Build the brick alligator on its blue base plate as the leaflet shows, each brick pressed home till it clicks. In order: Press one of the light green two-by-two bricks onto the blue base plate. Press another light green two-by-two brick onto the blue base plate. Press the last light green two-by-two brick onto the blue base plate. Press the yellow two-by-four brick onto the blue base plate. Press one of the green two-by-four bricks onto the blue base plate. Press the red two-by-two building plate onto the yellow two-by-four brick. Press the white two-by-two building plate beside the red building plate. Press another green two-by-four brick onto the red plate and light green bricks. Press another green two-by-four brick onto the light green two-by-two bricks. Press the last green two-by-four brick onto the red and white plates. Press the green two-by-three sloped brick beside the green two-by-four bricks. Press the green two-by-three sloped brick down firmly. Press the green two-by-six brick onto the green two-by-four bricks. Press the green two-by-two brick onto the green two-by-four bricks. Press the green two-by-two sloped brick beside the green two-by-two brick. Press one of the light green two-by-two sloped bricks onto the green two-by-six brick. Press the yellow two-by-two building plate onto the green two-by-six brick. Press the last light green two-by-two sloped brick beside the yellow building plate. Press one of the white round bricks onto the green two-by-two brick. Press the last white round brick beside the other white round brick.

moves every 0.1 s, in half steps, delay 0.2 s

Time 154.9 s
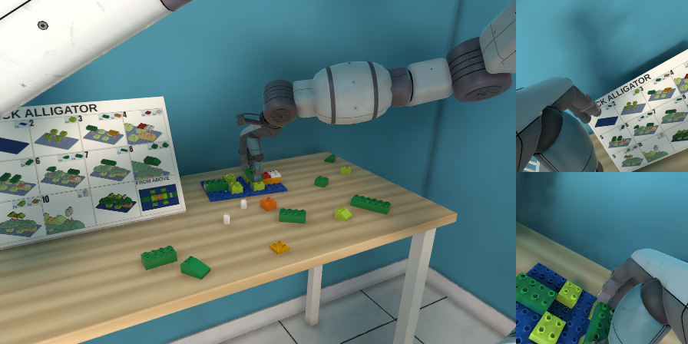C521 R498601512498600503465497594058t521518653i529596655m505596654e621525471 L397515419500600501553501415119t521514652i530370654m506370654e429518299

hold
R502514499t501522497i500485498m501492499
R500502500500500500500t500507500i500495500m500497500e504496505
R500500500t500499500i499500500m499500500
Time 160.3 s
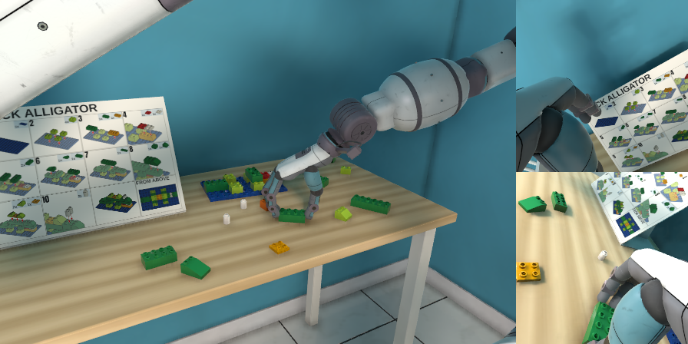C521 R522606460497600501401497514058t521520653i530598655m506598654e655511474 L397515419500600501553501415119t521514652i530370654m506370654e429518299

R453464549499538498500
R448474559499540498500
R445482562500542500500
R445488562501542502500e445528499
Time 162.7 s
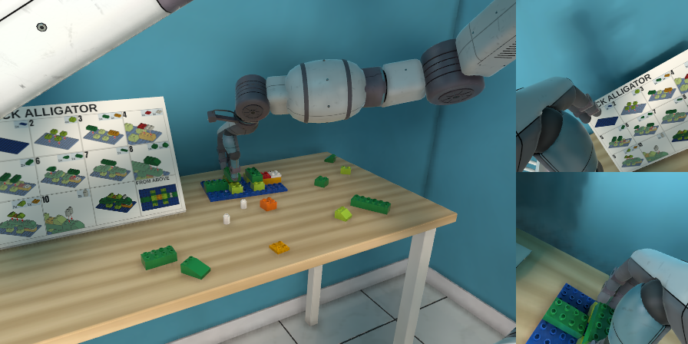C521 R482598506499600503466497594058t521519653i529597655m506597654e606526470 L397515419500600501553501415119t521514652i530370654m506370654e429518299

R500506500
R501504502
R501504502
hold
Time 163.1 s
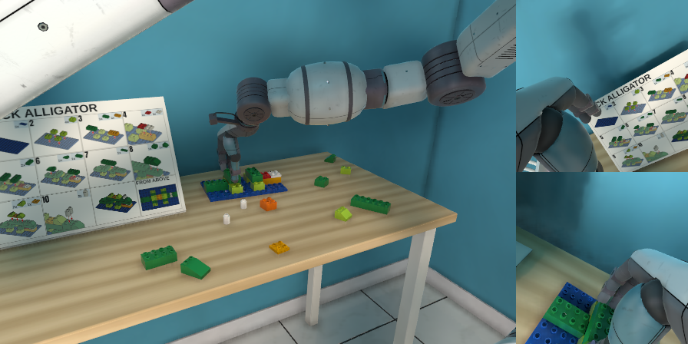C521 R482600506499600503465497594058t521519653i529597655m506597654e606527469 L397515419500600501553501415119t521514652i530370654m506370654e429518299

R497502499
R497502497
R499504496
R503504497
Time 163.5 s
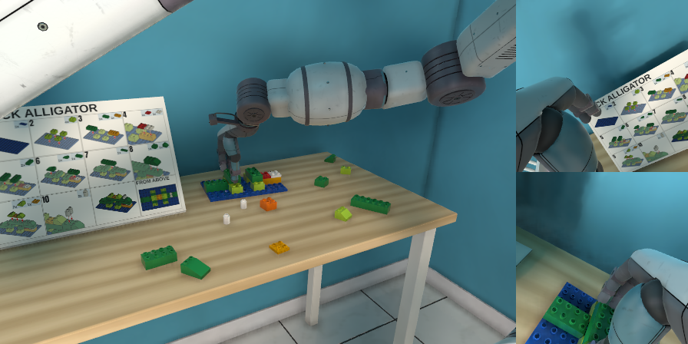C521 R482600506499600503466497594058t521519653i529597655m506597654e606527469 L397515419500600501553501415119t521514652i530370654m506370654e429518299

R504504499
R503504501
R501502504
R499504503
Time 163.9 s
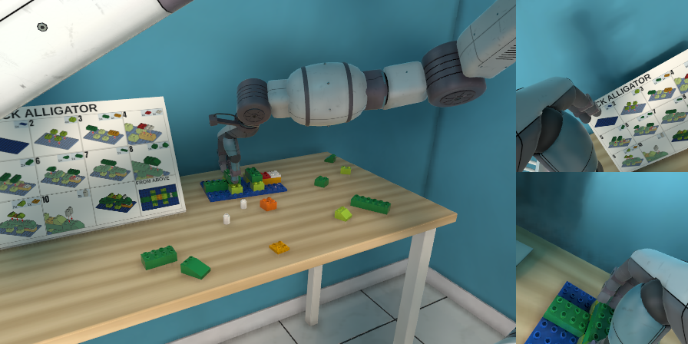C521 R483600506499600503465497594058t521519653i529597655m506597654e606527469 L397515419500600501553501415119t521514652i530370654m506370654e429518299

R499506503
R500510500
R500516500
R500526500
R500532500
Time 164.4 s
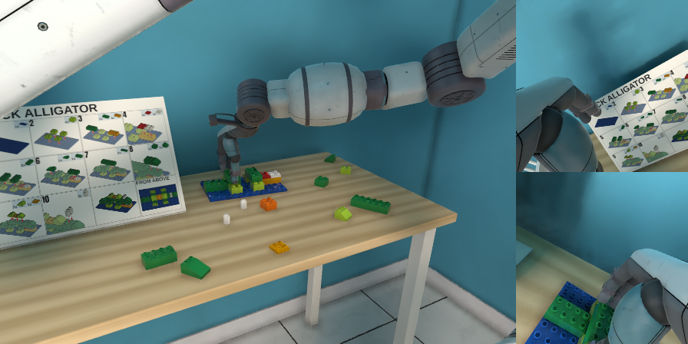C521 R482600506498600503465497594058t521519653i529597655m506597654e606528469 L397515419500600501553501415119t521514652i530370654m506370654e429518299

R502528499
hold
hold
hold
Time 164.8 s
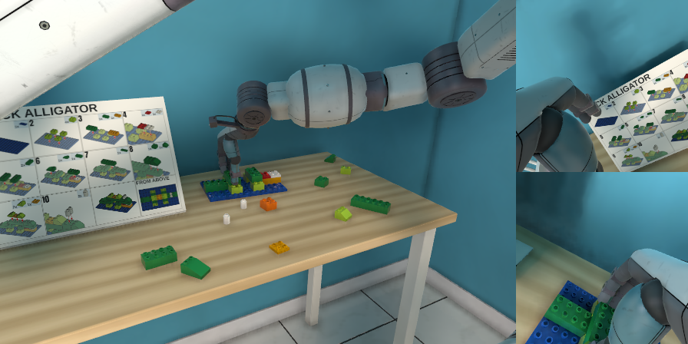C521 R482601506498600503466496594058t521519653i529597655m506597654e606528468 L397515418500600501553501415119t521514652i530370654m506370654e429518299

R500514500t502522497i500486498m500493499e501498502
R500502500500500500500t501508500i500495500m500497500e502494506
R500500500t500499500i500499500m500499500
Ri500501500m500500499
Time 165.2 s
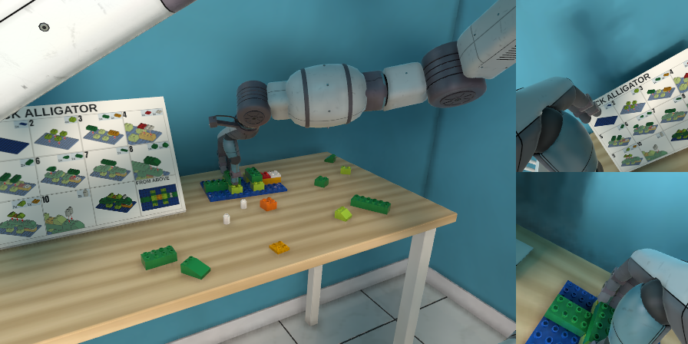C521 R482601506498600503466497594058t521519653i529597655m505597654e606528469 L397515419500600501553500415119t521514652i530370654m506370654e429518299

R500500500t500499500m500501500
R500498500i500501500
R498496501t500498500i500502500m500503500
R497490499t500494500i500507500m500506500
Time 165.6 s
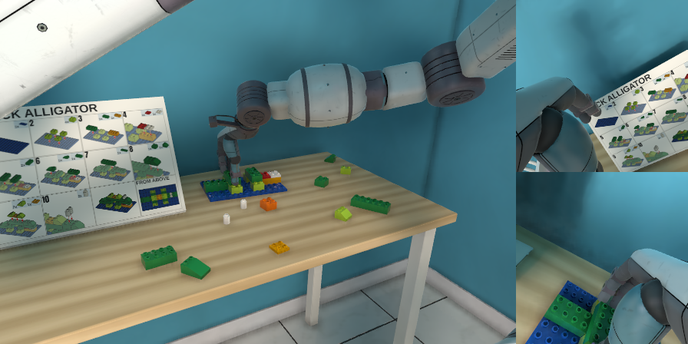C521 R482601506498600503466497594062t521516653i529599655m505599654e606527469 L397515419500600501553501415119t521514652i530370654m506370654e429518299

R498472494t501490500i500509500m500509500
R494456483500498500500t501493500i501507500
R483462449500496500500
R471480413500496500500e479508492
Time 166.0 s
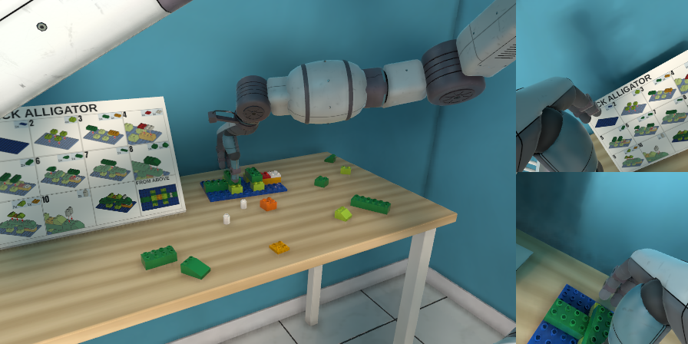C521 R482597506498600503466496594077t521509653i529607655m505606654e606527470 L397515419500600501553501415119t521514652i530370654m506370654e429518299

R462494390499494498500e467516483
R460494389499494498500e462518479
R460498391499494498500e460520475
R463504388499494498500e457522472
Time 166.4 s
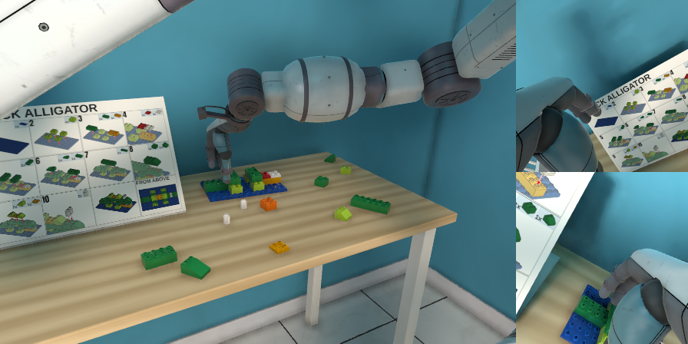C521 R476592488498600503462496593081t521507653i530608655m505608654e604528468 L397515419500600501553501415119t521514652i530370654m506370654e429518299

R461504388500494500500e454524469
R461502388500494500500e451522467
R461506388499494498500e450522464
R460506389499494498500e447522460
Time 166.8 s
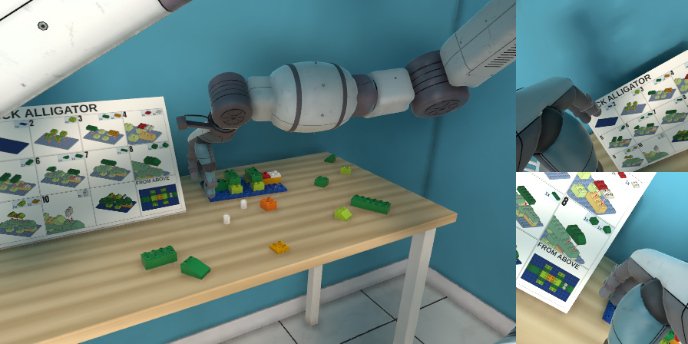C521 R468592465497600504459496591081t521507653i530608655m505608654e595532463 L397515419500600501553501415119t521514652i530370654m506370654e429518299

R460506389500494500500e446522459
R462510390500494500500e446522457
R462512390500494500500e447520452
R461512393500494500500e445518448
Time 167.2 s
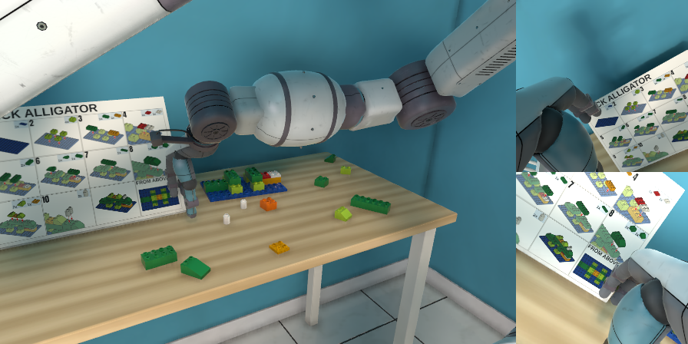C521 R460593443498600503455496589081t521507653i530608655m505608654e584536455 L397515419500600501553501415119t521514652i530370654m506370654e429518299

R466518402500494500500e452518450
R473524416e460518454
R483528447500496500500
R491526473
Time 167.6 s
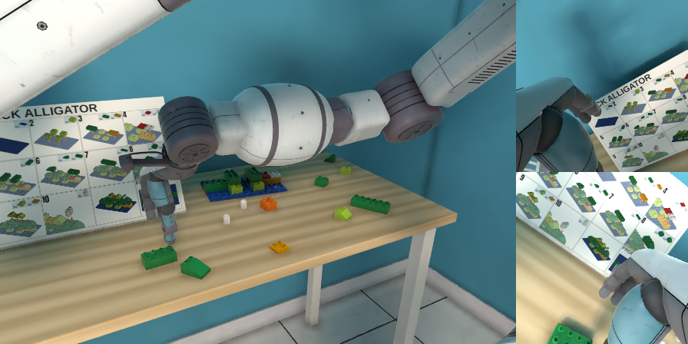C521 R453596422498600504451496587081t521507653i530608655m505608654e574540445 L397515419500600501553501415119t521514652i530370654m506370654e429518299

R499522492
R499512498
R500504500
R500502500
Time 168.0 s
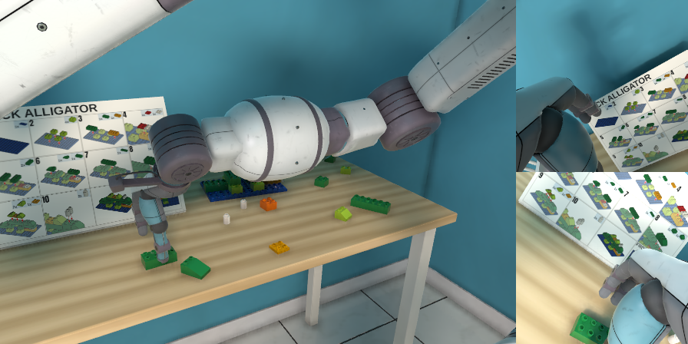C521 R451601416498600504450496587081t521507653i530608655m505608654e570543440 L397515419500600501553501415119t521514652i530370654m506370654e429518299

hold
hold
R501504502t500503500i500499500m500498500
R503508501500498500500t500506500i500496500m500495500
Rt500509500i500492500m500492500
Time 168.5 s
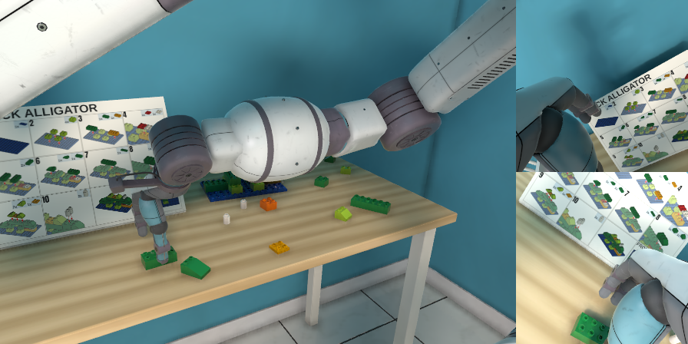C521 R451601416498600504450496586081t521508653i530608655m505608654e570543440 L397515419500600501553501415119t521514652i530370654m506370654e429518299

Rt500511500i500490500m500490500
Rt500511500i500489500m500489500
R500502500t500501500i500499500m500499500
R500514500t500509499i500493499m500497499
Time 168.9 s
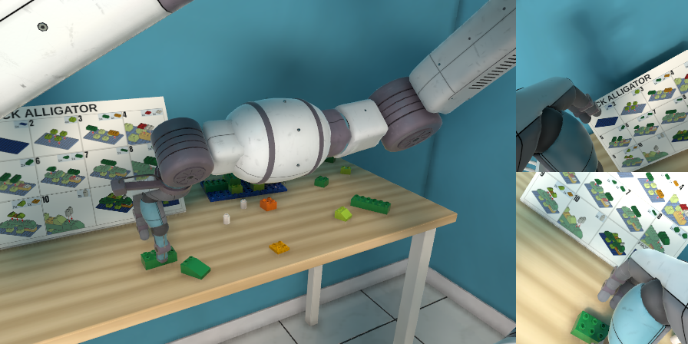C521 R451602416498600504449496586060t522518653i530599655m505598654e571543440 L397515419500600501553501415119t521514652i530370654m506370654e429518299

R500524500t500499500i500497500m500498500
R500528500t500502500i500496500m500496500
R498522501t500508499i500495499m500497500
R500514500t500501500i500499500m500499500
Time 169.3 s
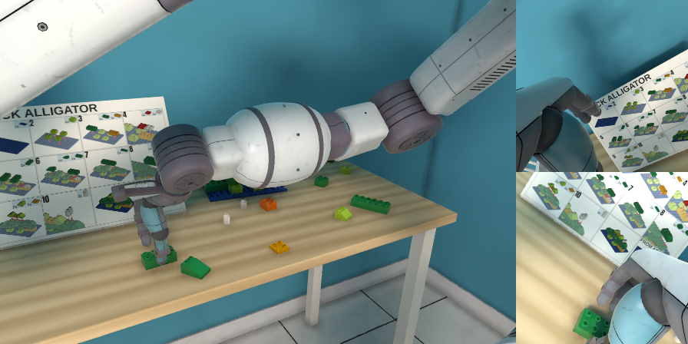C521 R451605416498600504449496586050t521523653i530593655m505594654e571544439 L397515419500600501553501415119t521514652i530370654m506370654e429518299

R500510500i500501500
hold
hold
hold
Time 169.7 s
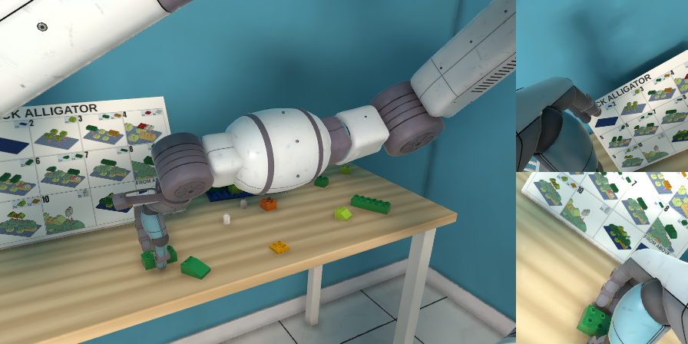C521 R451608416498600504449496586047t521525653i530591654m505592654e571545438 L397515419500600501553501415119t521514652i530370654m506370654e429518299

Rt500502500i500499500m500499500
Rt500505500i500495500m500495500
Rt500508500i500492500m500492500
Rt500510500i500490500m500490500
Rt500510500i500489500m500490500
Rt500501500i500499500m501500500
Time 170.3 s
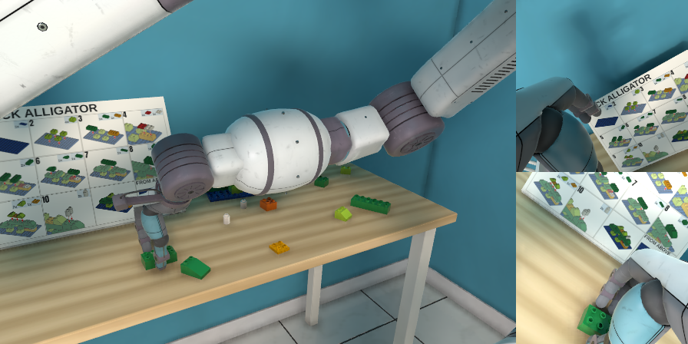C521 R451608416498600504449496586039t521529653i530587654m505588654e572545438 L397515419500600501553501415119t521514652i530370654m506370654e429518299

Rt501511497i500493498m500498499
Rt502523492i500487495m500495497
R500496500t503528490i499483494m500491496e496492508
R503474501t503526491i499483494
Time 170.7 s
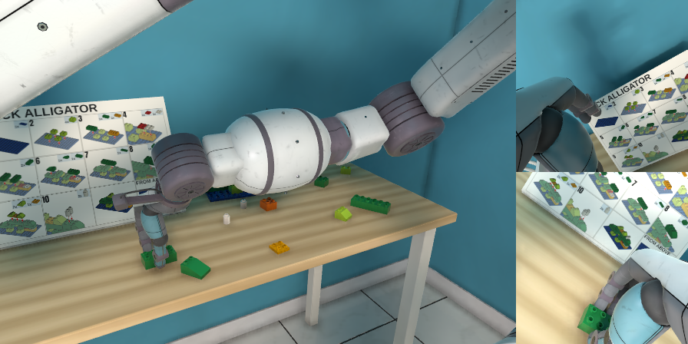C521 R451608416498600504449496586029t521534653i530582655m506583654e571545438 L397515419500600501553501415119t521514652i530370654m506370654e429518299

R505450509t503527491i499480494m501490497
R523444537499502498500
R539450567499504498500e540480550
R553464590500506500500e557478559
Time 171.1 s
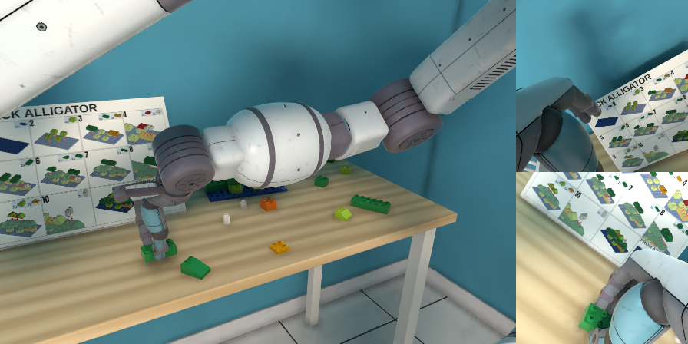C521 R451603417497600504449495586026t521536652i529582654m506582653e572543440 L397515419500600501553501415119t521514652i530370654m506370654e429518299

R554474596500506500500e565480559
R557484597e570482553
R557486597499504498500e571480548
R558488599500506500500e570478547
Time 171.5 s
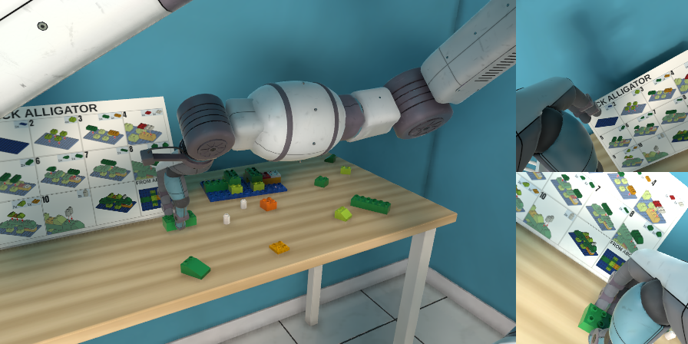C521 R461595433498600504452495588026t521536653i529581654m506582654e582539451 L397515419500600501553501415119t521514652i530370654m506370654e429518299

R560490598500506500500e571478542
R560494600499506498500e569478538
R558492601500506500500e567474537
R556494600500506500500e566474533
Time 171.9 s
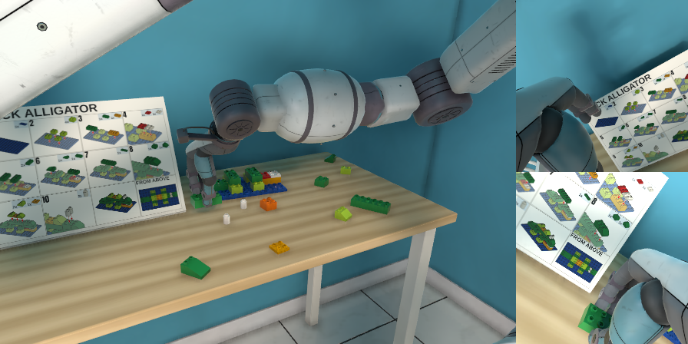C521 R473593453498600504455496589026t521536653i529581654m506582654e597535460 L397515419500600501553501415119t521514652i530370654m506370654e429518298

R559498596500506500500e566476529
R558494599500506500500e565474525
R558496601500506500500e562474524
R560500600500506500500e559474521
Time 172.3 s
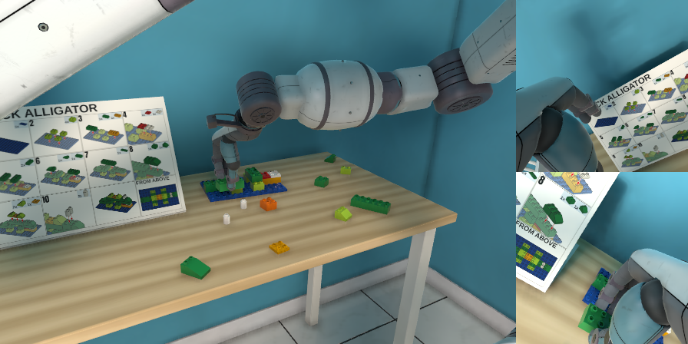C521 R485591474499600504459496591026t521536653i529581654m506582654e610530467 L397515419500600501553501415119t521514652i530370654m506370654e429518299

R560502598e557476519
R558500599500504500500e554474516
R557504597500506500500e548476512
R552506588e541480510
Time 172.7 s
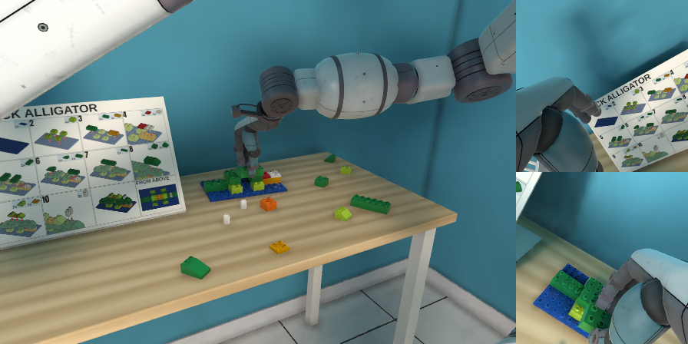C521 R497591494499600504462496592026t521536653i529581654m506582654e623525472 L397515419500600501553501415119t521514652i530370654m506370654e429518299

R543510574501504502500e532484507
R528522546
R514522525502502499500
R504518507
